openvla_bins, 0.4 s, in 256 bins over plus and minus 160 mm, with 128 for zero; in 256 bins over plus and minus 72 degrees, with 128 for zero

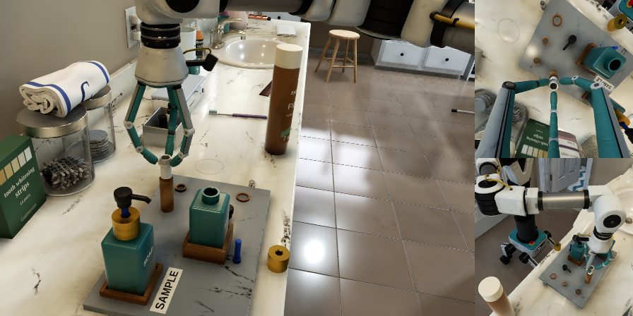R -130 -3 681, -6 85 52, -15 51 -85, 26, tips 0 -18 200, 18 10 199, -17 10 199. Base. Camera 497, 7 -85 -52

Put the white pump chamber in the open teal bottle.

128 128 128 128 128 128 22 128 129 127 123 125 128 130 127 129 128 128 128
